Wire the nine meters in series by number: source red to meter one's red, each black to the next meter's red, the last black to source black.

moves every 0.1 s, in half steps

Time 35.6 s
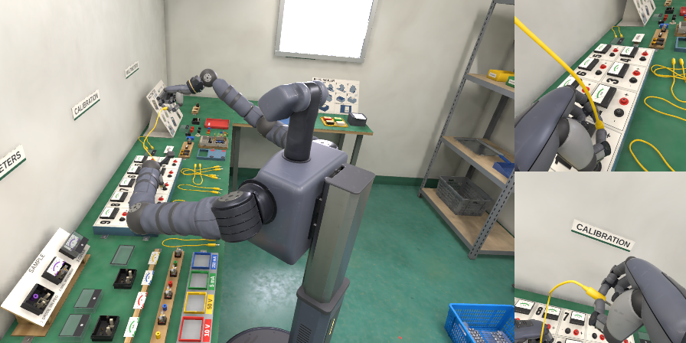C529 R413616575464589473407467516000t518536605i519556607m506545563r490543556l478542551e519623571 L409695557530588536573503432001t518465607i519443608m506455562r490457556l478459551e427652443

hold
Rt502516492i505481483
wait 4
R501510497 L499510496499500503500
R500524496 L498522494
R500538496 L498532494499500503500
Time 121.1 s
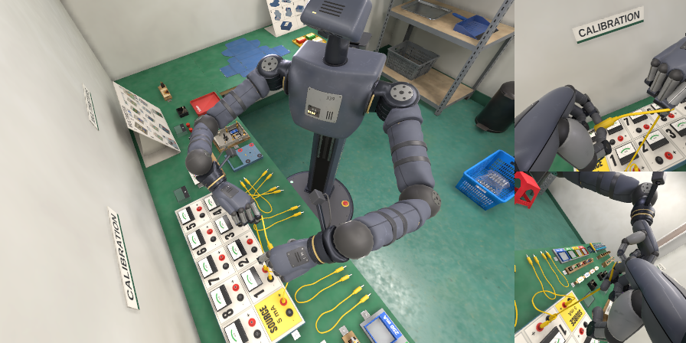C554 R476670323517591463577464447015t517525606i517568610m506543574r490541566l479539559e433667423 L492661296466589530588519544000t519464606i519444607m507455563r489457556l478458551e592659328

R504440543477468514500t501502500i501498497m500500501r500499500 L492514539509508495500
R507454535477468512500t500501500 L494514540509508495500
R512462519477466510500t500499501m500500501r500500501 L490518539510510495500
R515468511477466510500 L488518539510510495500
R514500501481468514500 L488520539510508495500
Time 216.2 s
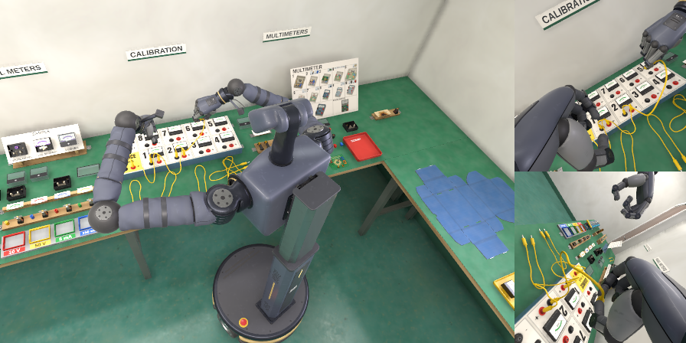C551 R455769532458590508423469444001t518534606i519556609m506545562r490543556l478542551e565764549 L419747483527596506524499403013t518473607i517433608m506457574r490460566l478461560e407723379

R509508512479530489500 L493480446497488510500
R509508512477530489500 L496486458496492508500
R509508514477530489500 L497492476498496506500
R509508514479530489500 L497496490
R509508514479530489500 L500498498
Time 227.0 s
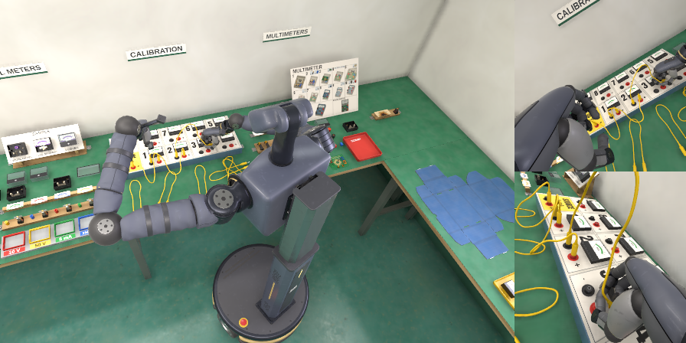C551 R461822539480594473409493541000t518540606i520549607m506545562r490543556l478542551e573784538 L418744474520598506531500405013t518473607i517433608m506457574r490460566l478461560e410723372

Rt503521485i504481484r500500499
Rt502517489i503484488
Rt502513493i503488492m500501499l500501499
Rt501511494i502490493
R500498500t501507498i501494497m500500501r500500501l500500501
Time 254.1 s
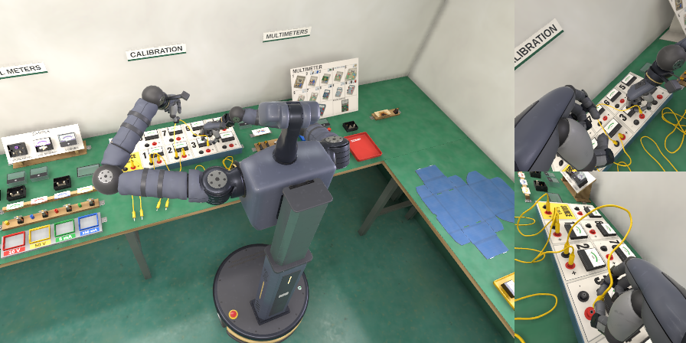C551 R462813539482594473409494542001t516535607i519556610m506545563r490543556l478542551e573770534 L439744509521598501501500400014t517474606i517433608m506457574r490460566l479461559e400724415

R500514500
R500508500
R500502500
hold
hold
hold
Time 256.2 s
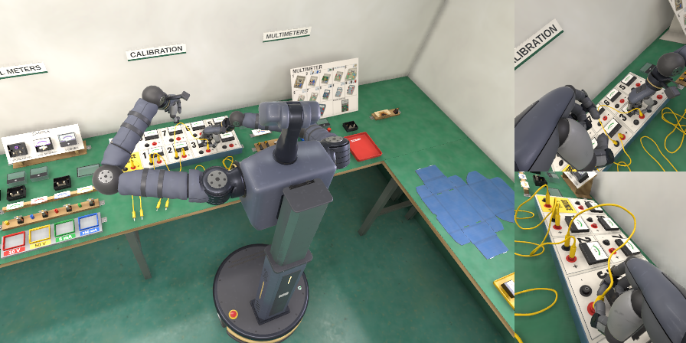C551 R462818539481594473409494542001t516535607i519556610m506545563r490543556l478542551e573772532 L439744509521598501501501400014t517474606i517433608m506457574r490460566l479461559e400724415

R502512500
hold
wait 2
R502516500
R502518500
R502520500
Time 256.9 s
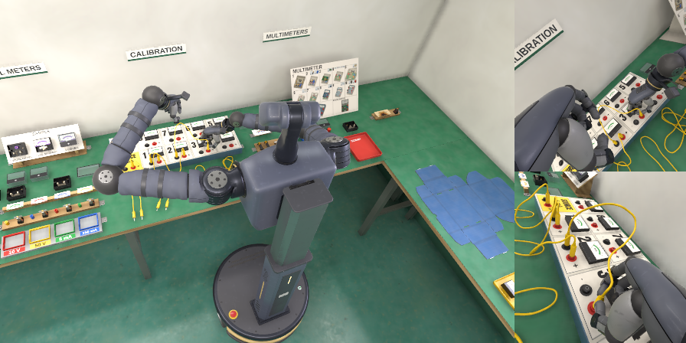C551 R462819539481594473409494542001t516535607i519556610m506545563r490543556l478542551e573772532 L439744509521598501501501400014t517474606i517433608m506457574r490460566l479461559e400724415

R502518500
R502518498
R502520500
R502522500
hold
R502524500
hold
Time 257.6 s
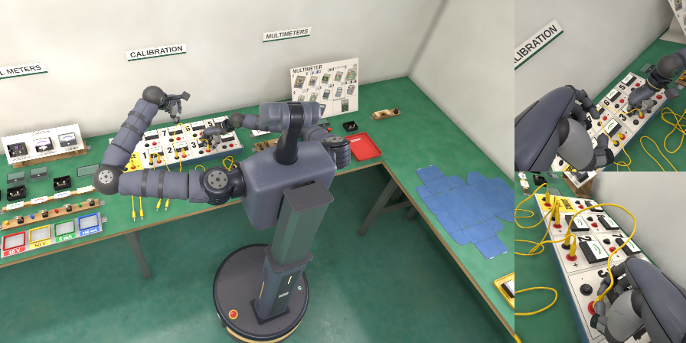C551 R462820539480594473410493542001t516534606i519556610m506545563r490543556l478542551e573773532 L439744509520598501501501400014t517474606i517433608m506457574r490460566l479461559e400724415

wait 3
R500508500500500498500t504522487i505478483r500500501
R502510500t503512494i502490491m500499504r500499502l501499503
R502508500t501499500i499504497m500500506r500498505l501497505
R502504500500500498500t501494500i499510498m500498508r500498509l500498504
R500500500t501492501i498510499m500499507r500498507
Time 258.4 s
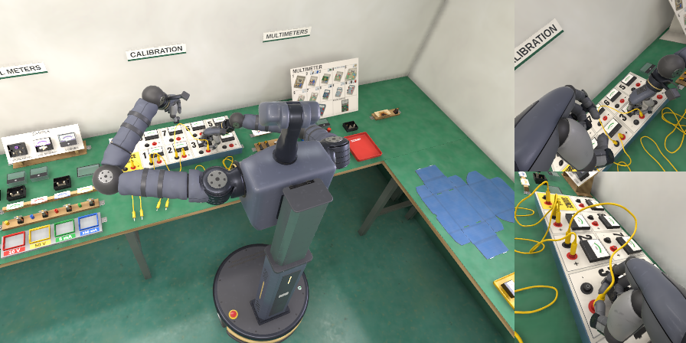C551 R462820539481594473409494542001t517535606i519558607m506544568r490542559l479540555e573773532 L439744509521598501501500400014t517474606i517433608m506457574r490460566l479461559e400724415

R500494500i499508500m500499504l500500502
R500494500t500498500i499502500m500501503r500500502
R502492502i500499500
R504490508t500501500l500500502
R507486516
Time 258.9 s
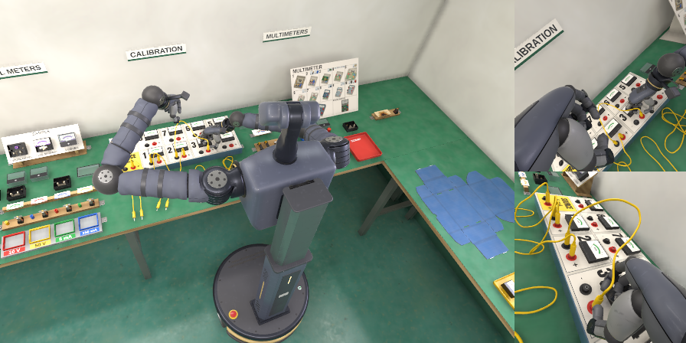C551 R463819540482595473409494542012t517528606i517566607m506544574r490540566l478539558e573772532 L439744509521598501501501400014t517474606i517433608m506457574r490460566l479461559e400724415

R511472523
R514452529l501500501
R514428529
R511410523
R513402517500502500500e511450523
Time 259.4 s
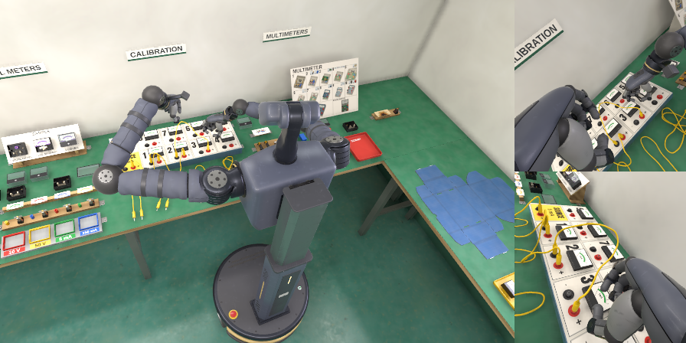C551 R465807546481595473409494542011t518528607i517566607m506544574r490541566l479539559e576765536 L439744509521598501501500400014t517474606i517433608m506457574r490460566l479461559e400724415

R519400513500504498500e515446523
R531404510500508496500e523448521
R540406508502510496500
R550408505504514496500
R554410503502516496500
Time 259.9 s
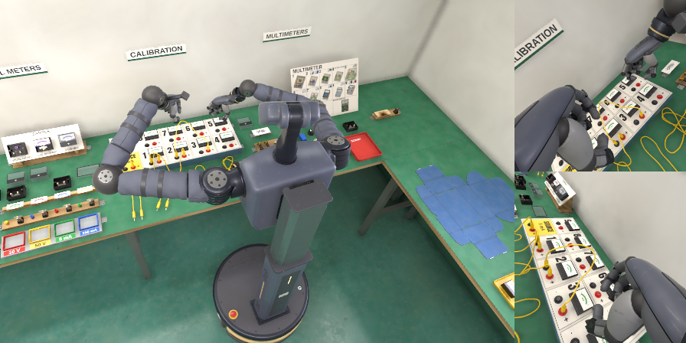C551 R473781549482595476412495548011t517528606i517566607m506544574r490541566l479539559e583752541 L439744509521598501501500400014t517474606i517433608m506457574r490460566l479461559e400724415

R558414505502516494500
R564424504502514494500
R574440506502510496500
R587456507502508496500
R597464509502508496500e584478489
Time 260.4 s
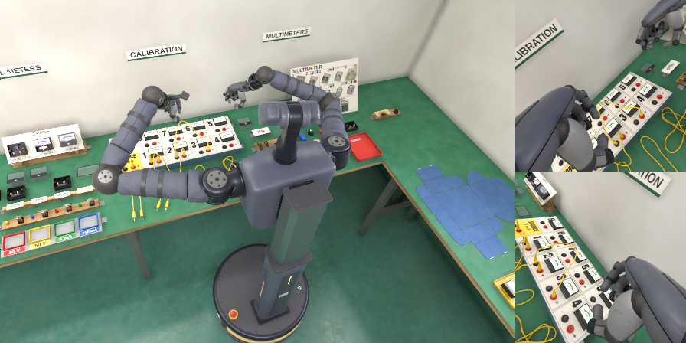C551 R493760551483597481420498559011t518528606i517566607m506544574r490541566l479539559e597743543 L439744509521598501501501400014t517474606i517433608m506457574r490460566l479461559e400724415

R601470509500508496500e585478485
R601472509500508498500e585482479
R601474509500506498500
R601470509502506496500
R601474509502508496500
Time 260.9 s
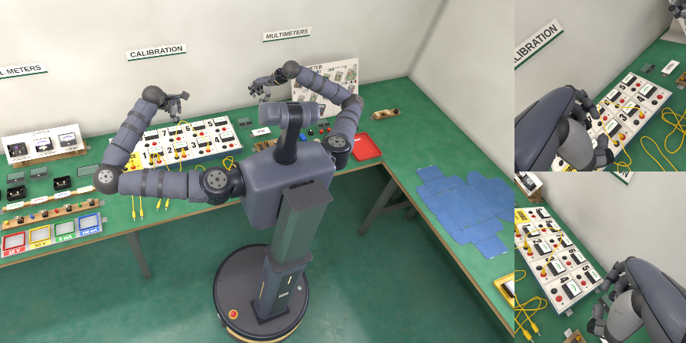C551 R520753553484597483424499565011t517528606i517566607m506544574r490541566l479539559e620738536 L439744509521598501501500400014t517474606i517433608m506457574r490460566l479461559e400725415

R601472509500508496500
R601472509500506496500
R595472509502506498500
R589476507502506498500
R568482504500506498500e546484461
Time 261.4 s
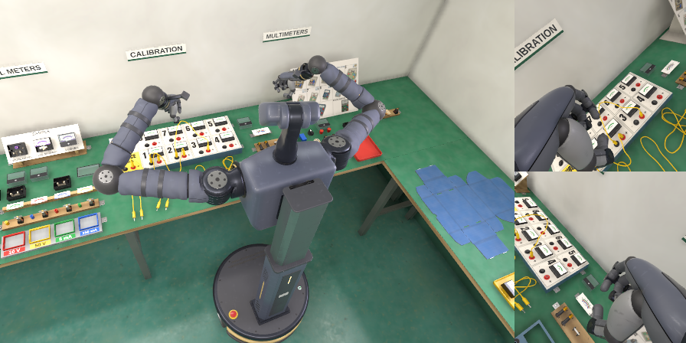C551 R544746556484598485428499570011t517528606i517566607m506544574r490541566l479539559e639735524 L439744509521598501501500400014t517474606i517433608m506457574r490460566l479461559e400725415

R544488504500504498500
R520494503
hold
hold
hold
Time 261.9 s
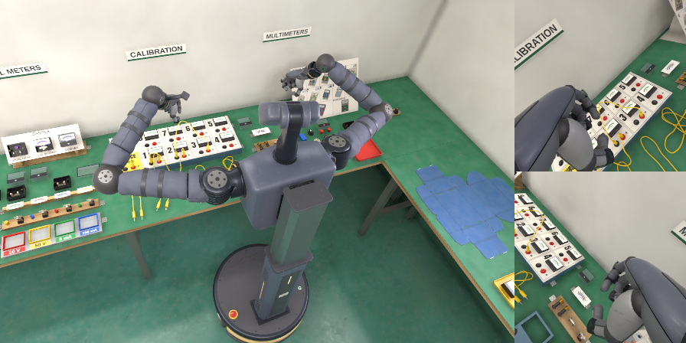C551 R552744556485598486430500571011t517528606i517566607m506544574r490541566l479539559e643734521 L439744509521598501501500400014t517474606i517433608m506457574r490460566l479461559e400724415

hold
B500500503
B500500509
B500500517
B500500524
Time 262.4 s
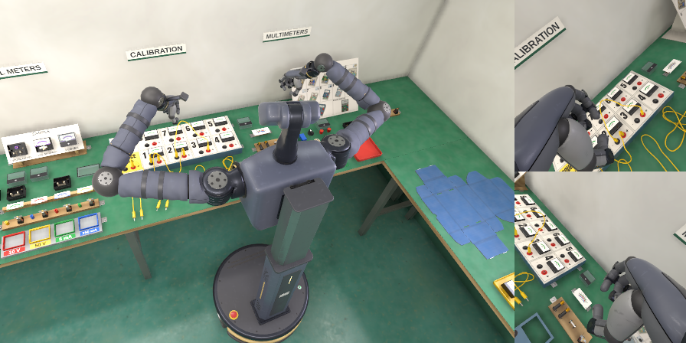C551 R549744557485598485428500569011t517528606i517566607m506544574r490541566l479539559e641734523 L437744507520598501503500400014t517474606i517433608m506457574r490460566l479461559e400724411

L498500498 B500500531
R498500498 B500500537
L498500498 B500500543
R498500500 B500500549
B500500554
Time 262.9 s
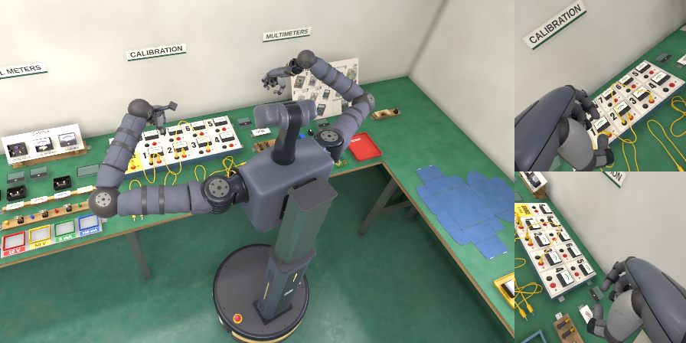C551 R532744556487598484420500560011t517528606i517566607m506544574r490541566l479539559e626734537 L427744493520598504515500401014t517474606i517433608m506457574r490460566l479461559e403724391

L500500498 B500500559
B500500564
B500500569
L500498498 B500500573
R498500498 B500500576
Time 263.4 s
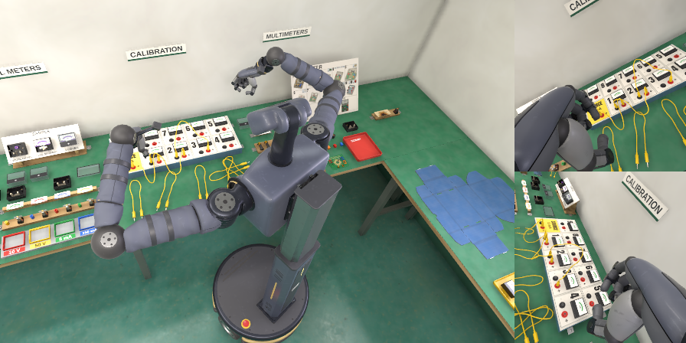C551 R498744550492598481407500537011t517528606i517566607m506544574r490541566l479539559e596734554 L413744461519598509540500409014t517474606i517433608m506457574r490460566l479461559e415724359

L500500498 B500500579
B500500582
L500500498500498500500 B500500584
B500500586
B500500587
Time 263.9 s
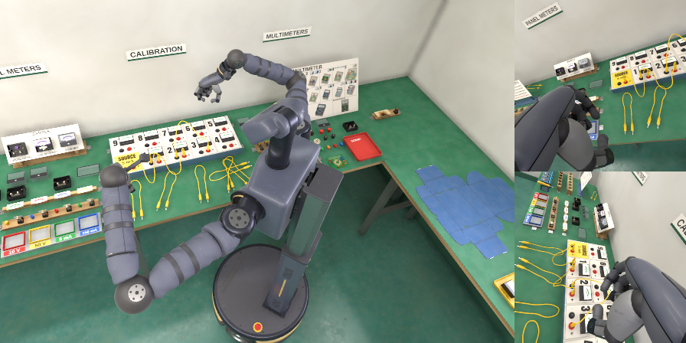C551 R462744531498598480400500508011t517528606i517566607m506544574r490541566l479539559e554734564 L408744421515598514567500426014t517474606i517433608m506457574r490460566l479461559e441724324

B500500587
B500500586
B500500585
B500500585
B500500583
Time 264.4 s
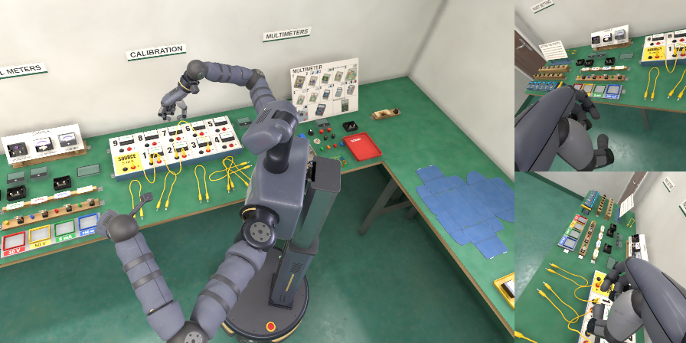C551 R432744501505598480403500476011t517528606i517566607m506544574r490541566l479539559e509734562 L415744379510598518587500450014t517474606i517433608m506457574r490460566l479461559e477724298

B500500580
B500500577
B500500573
L500500502 B500500569
B500500565
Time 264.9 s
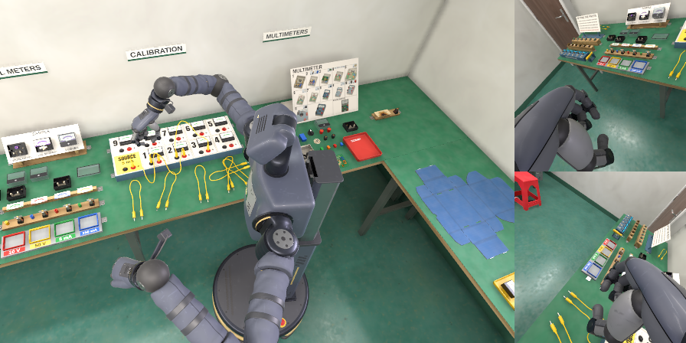C551 R415744468510598482414500450011t517528606i517566607m506544574r490541566l479539559e472734547 L433744346504598520597501476014t517474606i517433608m506457574r490460566l479461559e515724285

B500500561
B500500555
R502498502 B500500549
L500498502 B500500543
R500500504 B500500537
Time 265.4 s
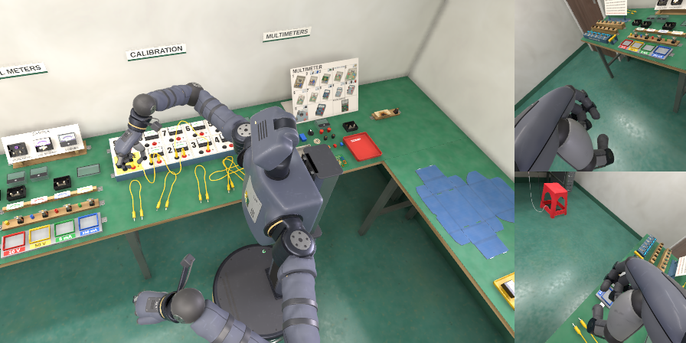C551 R409744442513598485425500434011t517528606i517566607m506544574r490541566l479539559e449734532 L450744326500598521600500496014t517474606i517433608m506457574r490460566l479461559e542724283

B500500531
L498500502500502500500 B500500524
B500500517
R500500502 L498500502 B500500510
B499500505
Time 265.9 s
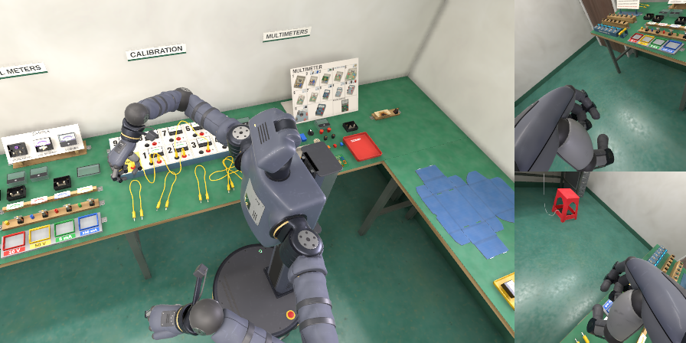C551 R408744432515598486431500428011t517528606i517566607m506544574r490541566l479539559e441734524 L458744320499598521600501503014t517474606i517433608m506457574r490460566l479461559e554724283

B493500501
B482500500
B469500499
B458500499
B448500500
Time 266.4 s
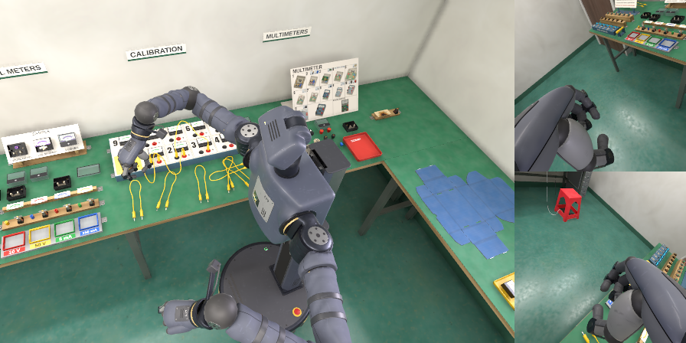C551 R418744436515598486431500428011t517528606i517566607m506544574r490541566l479539559e451734529 L468744324499598521600500503014t517474606i517433608m506457574r490460566l479461559e564724288

B441500500
B436500500
B434500500
B435500500
B437500500
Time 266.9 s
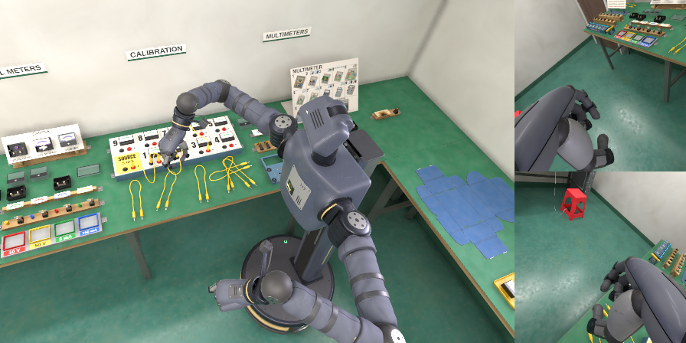C551 R449744450515598486431500428011t517528606i517566607m506544574r490541566l479539559e482734542 L500744338499598521600501504014t517474606i517433608m506457574r490460566l479461559e595724302

B442500500
B449500500
B459500500
B470500500
B482500500
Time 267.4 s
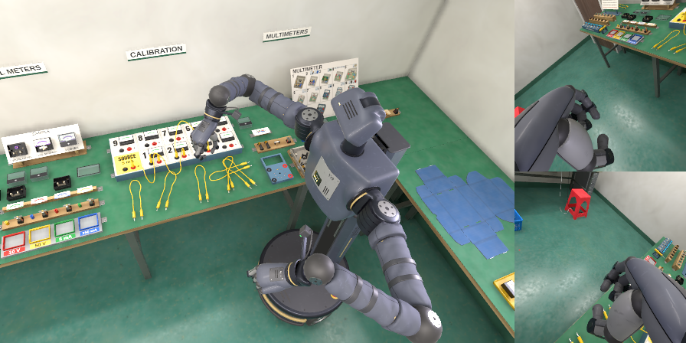C551 R473743460514598485431499428011t517528606i517566607m506544574r490541566l479539559e505734552 L523743348498598521600501504014t517474606i517433608m506457574r490460566l479461559e618724312

B493500499
B499500493
B501500484
B500500472
R502498506 B500500462
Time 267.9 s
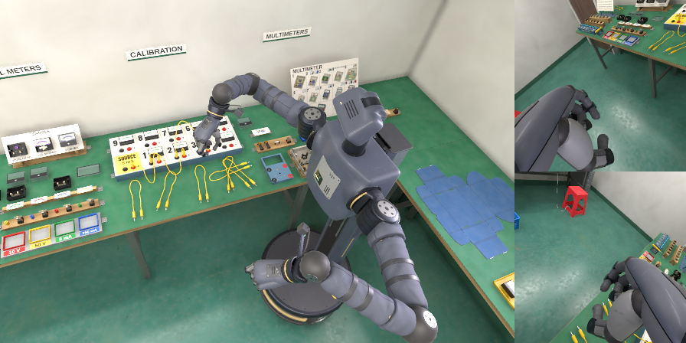C551 R474744466514598485428500431011t517528606i517566607m506544574r490541566l479539559e511734557 L519744352500598521600500499014t517474606i517433608m506457574r490460566l479461559e614724312

L502498506 B500500453
R500500504 L498500504 B500500445
B500500438
L498500500 B500500432
R502500502 B500500426
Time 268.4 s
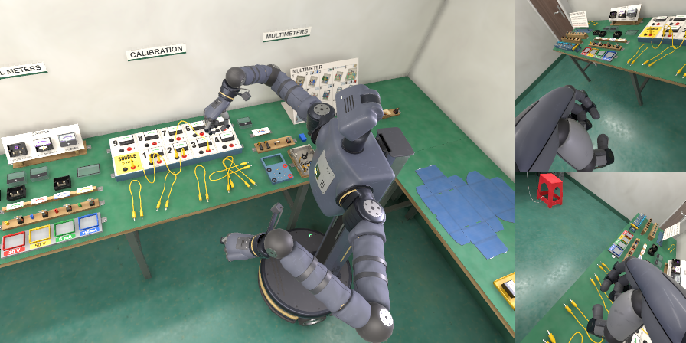C551 R479744490511598483416500445011t517528606i517566607m506544574r490541566l479539559e535734575 L502744370504598521598500481014t517474606i517433608m506457574r490460566l479461559e584724314

R502500504500502500500 B500500422
B500500419
B500500418
L500500500 B500500418
B500500420
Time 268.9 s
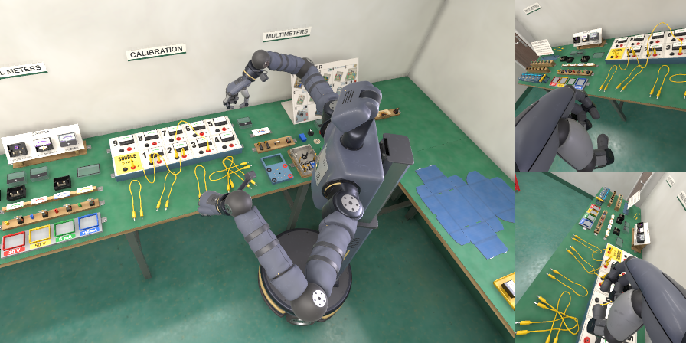C551 R495744526505598480404500472011t517528606i517566607m506544574r490541566l479539559e574734591 L483744404509598519588500453014t517474606i517433608m506457574r490460566l479461559e544724327

B500500423
B500500427
B500500432
R500498498 B500500439
L500500498 B500500447
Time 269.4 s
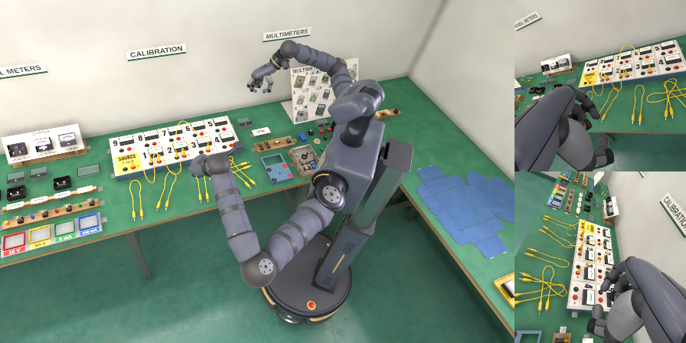C551 R521744555499598479400500502011t517528606i517566607m506544574r490541566l479539559e611734594 L474744442514598515571500430014t517474606i517433608m506457574r490460566l479461559e513724347

B500500455
R500500498 B500500464
L500500498 B500500475
R498500498 L500500496 B500500486
R496500496500498500500
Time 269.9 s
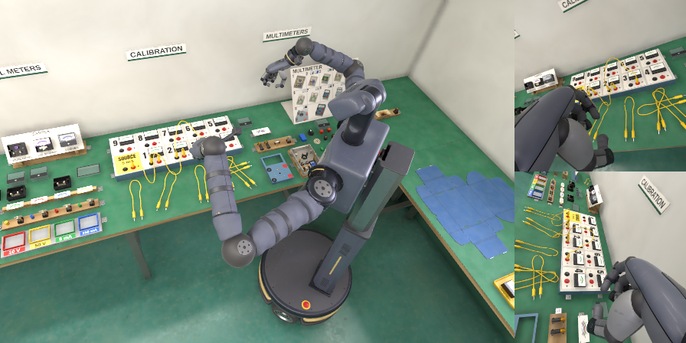C551 R534744564497598480401500513011t517528606i517566607m506544574r490541566l479539559e628734593 L474744457516598513562500422014t517474606i517433608m506457574r490460566l479461559e501724359

hold
L500500498
hold
hold
L505508510498494500500
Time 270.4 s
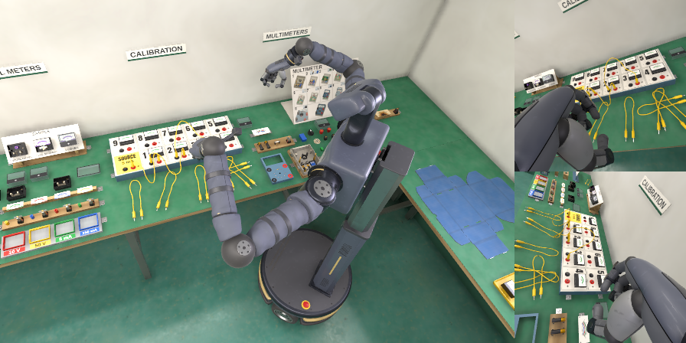C551 R534744564497598480401500513011t517528606i517566607m506544574r490541566l479539559e627734593 L474744457516598513562500422014t517474606i517433608m506457574r490460566l479461559e501724359

L511520519496488502500
L520538535494480504500
L525550549492472504500
L529558556492468504500
L531562560490466507500
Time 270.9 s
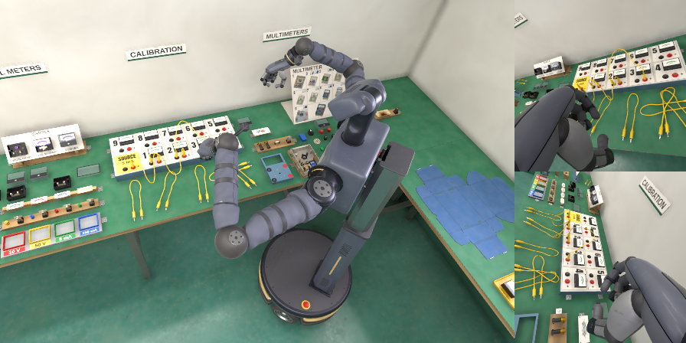C551 R534744564497598480401500513011t517528606i517566607m506544574r490541566l479539559e627734593 L478752465511599511575499434014t517474606i517433608m506457574r490460566l479461559e495724367

L531564560490464507500
L531564560490464507500
L529568554492468506500e460500602
L525576547492472504500e467510592
L518586533494478502500e478524577
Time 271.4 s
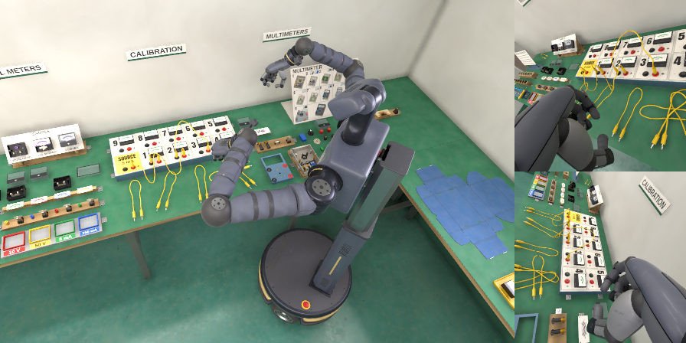C551 R534744564497598480401500513011t517528606i517566607m506544574r490541566l479539559e627734593 L486772482503600504592499461014t517474606i517433608m506457574r490460566l479461559e484724392

L513596523496486502500
L509602516498490502500
L509604514498492502500
L507604514498492502500e498556540
L507604514498492502500e500552538
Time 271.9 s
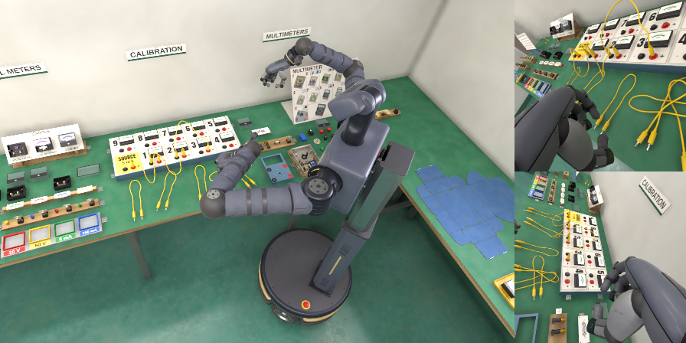C551 R534744564497598480401500513011t517528606i517566607m506544574r490541566l479539559e627734593 L488797486501600501596499470014t517474606i517433608m506457574r490460566l479461559e481737405

L507600514498492502500e502552536
L507592512498492502500e506556532
L504570508e507544524
L504546504500496500500e505526516
L502522502
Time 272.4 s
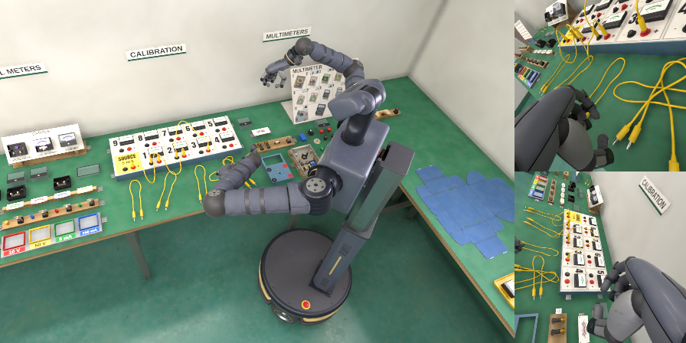C551 R534744564497598480401500513011t517528606i517566607m506544574r490541566l479539559e627734593 L490821489500600500597500477014t517474606i517433608m506457574r490460566l479461559e483749412

hold
hold
hold
hold
L500514498
L500530498
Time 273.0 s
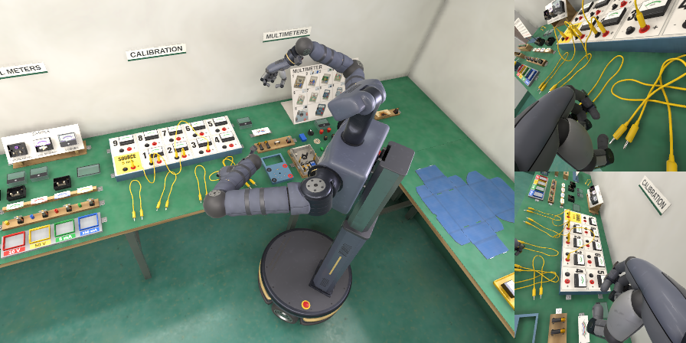C551 R534744564497598480401500513011t517528606i517566607m506544574r490541566l479539559e627734593 L490823489500600500597500477014t517474606i517433608m506457574r490460566l479461559e483750413

L500544496500502500500
L500552496
L500546496
L500534498e504514506
L500526500e502508506
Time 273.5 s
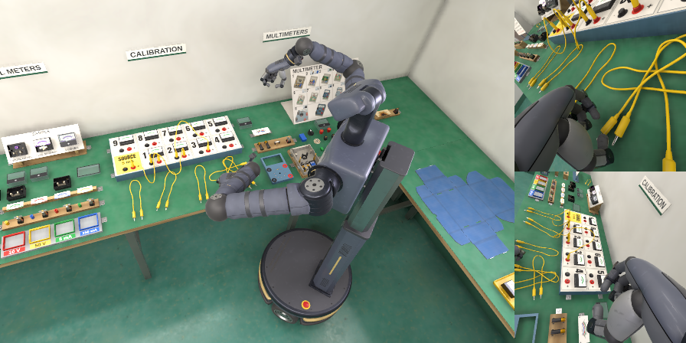C551 R534744564497598480401500513011t517528606i517566607m506544574r490541566l479539559e627734593 L490834489500600500597500476014t517474606i517433608m506457574r490460566l479461559e484756413

L502522500e502508504
L500516500
L500510500
L500506500
hold
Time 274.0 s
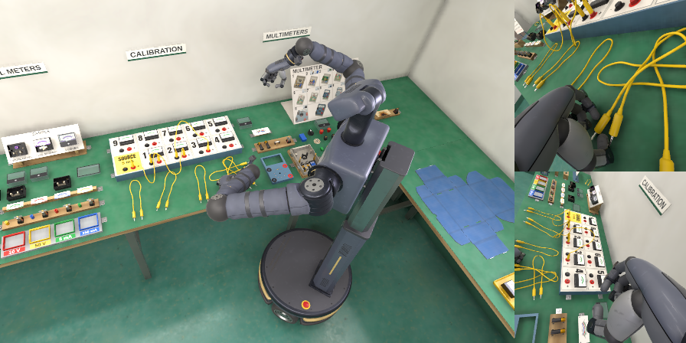C551 R534744564497598480401500513011t517528606i517566607m506544574r490541566l479539559e627734593 L490838489500600500597500476014t517473606i517433608m506457574r490460566l479461559e485758414

hold
Lt500496500i500504500
Lt501495500i501505500
Li501505500
Li501505500
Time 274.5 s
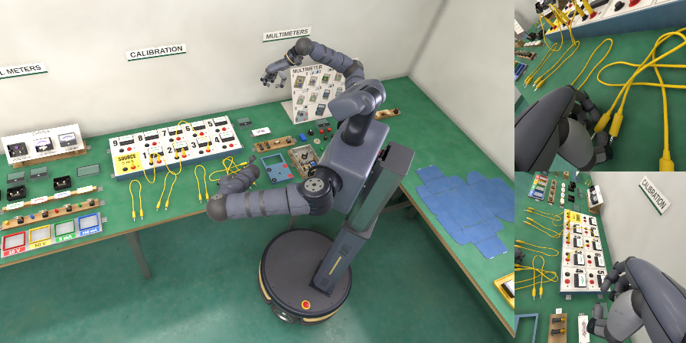C551 R534744564497598480401500513011t517528606i517566607m506544574r490541566l479539559e627734593 L490838489500600500597500476007t518469606i518438608m507457574r490460566l479461559e485758414

Lt500498500i500505500
Li500505500
Lt500498500i500505500
Lt500501500i500501500
Lt501492496i502507495m500500499r500500499l500500499
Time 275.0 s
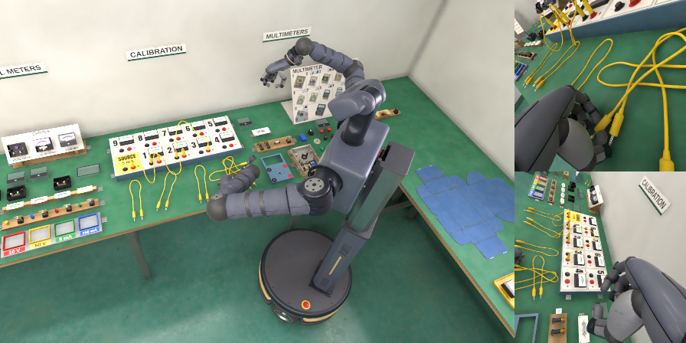C551 R534744564497598480401500513011t517528606i517566607m506544574r490541566l479539559e627734593 L490838489500600500597500476003t517468606i518443608m507457574r490460566l479461559e485758414

Lt502484491i503514490m500500497r500500497l500500497
Lt503478487i504519486l501500497
Lt503481489i503517488m500500497r500500497
Lt503480489i503519488m500500497r500500497l501499498
Lm500500497l501499498
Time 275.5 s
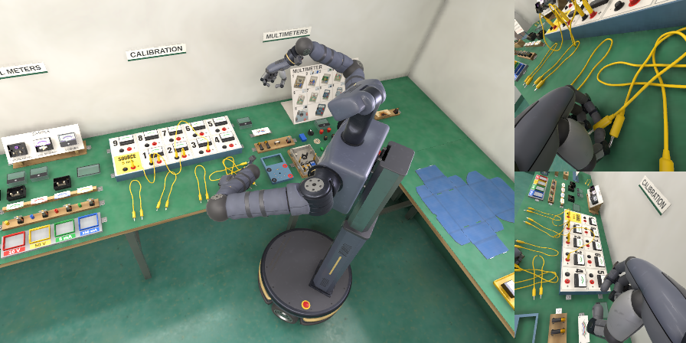C551 R534744564497598480401500513011t517528606i517566607m506544574r490541566l479539559e627734593 L490838489500600500597500476000t517464604i519444607m507456569r490460562l479460556e485758414

Lm500500497r500500497l500500498
Lt504481489i504519487m500500497r500500497l500500498
hold
Lm500500497r500499497l500499498
hold
hold
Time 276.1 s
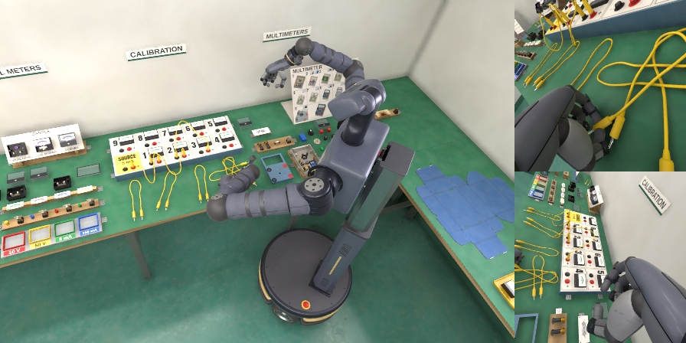C551 R534744564497598480401500513011t517528606i517566607m506544574r490541566l479539559e627734593 L490838489500600500597500476000t516464605i519444607m507456565r490459558l479460553e485758414

L500496500m500499498r499499499l500499499
L500490500
L498480504
L497470512502502502500t505481489r500498499
L493458524
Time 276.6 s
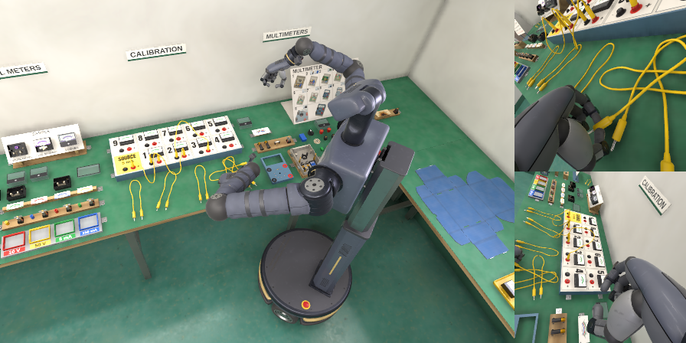C551 R534744564497598480401500513011t517528606i517566607m506544574r490541566l479539559e627734593 L490835489500600500597500476000t516464605i519444607m507455563r490458557l478459551e484756414

L488446537502504502500e493470520
L485438549504506504500e491464527
L481434555504506504500e494466530
L481434557504506504500e496468530
L481432557506506504500e498468532
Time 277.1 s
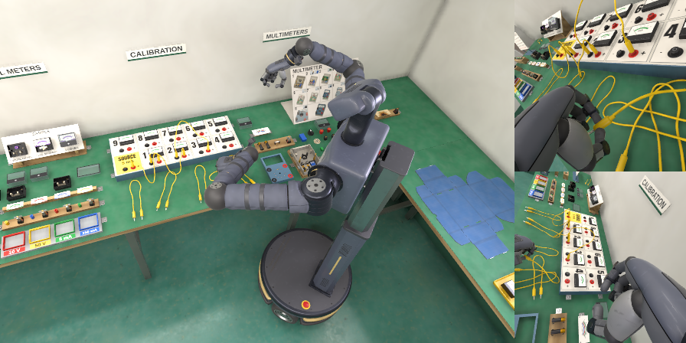C551 R534744564497598480401500513011t517528606i517566607m506544574r490541566l479539559e627734593 L485818503497600504596504471000t517464605i519444607m507455563r490457556l478459551e483748421

L483434557506506504500e498466530
L481432557504506504500
L481430557504506504500
L481432555506506504500
L485430547508506506500
